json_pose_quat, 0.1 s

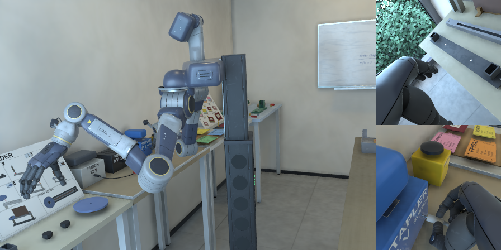R 424 -636 34, 50 -14 -85, -26 -97 0, 1, tips 16 35 106, 18 56 109, 6 44 63, -10 43 56, -22 42 51. L 444 510 242, 7 0 -100, -58 -81 -4, 96, tips 15 12 123, 21 -106 124, 4 -106 125, -13 -107 122, -28 -104 102. Base. Camera -167 1441 610, 17 -96 -20, -98 -16 -7
{"right": {"position": [0.424, -0.636, 0.034], "rotation": [0.036, 0.955, -0.125, 0.267], "gripper": 0.001, "thumb": [0.016, 0.035, 0.106], "index": [0.018, 0.056, 0.109], "middle": [0.006, 0.044, 0.063], "ring": [-0.010, 0.043, 0.056], "little": [-0.022, 0.042, 0.051]}, "left": {"position": [0.444, 0.510, 0.242], "rotation": [0.008, -0.952, 0.306, -0.032], "gripper": 0.096, "thumb": [0.015, 0.012, 0.123], "index": [0.021, -0.106, 0.124], "middle": [0.004, -0.106, 0.125], "ring": [-0.013, -0.107, 0.122], "little": [-0.028, -0.104, 0.102]}, "base": [0.000, 0.000, 0.000]}

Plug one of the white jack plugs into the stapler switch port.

{"right": {"position": [0.426, -0.636, 0.034], "rotation": [0.036, 0.955, -0.124, 0.268], "gripper": 0.000, "thumb": [0.018, 0.045, 0.101], "index": [0.020, 0.047, 0.103], "middle": [0.006, 0.045, 0.063], "little": [-0.021, 0.042, 0.051]}, "left": {"rotation": [0.009, -0.952, 0.306, -0.032]}}
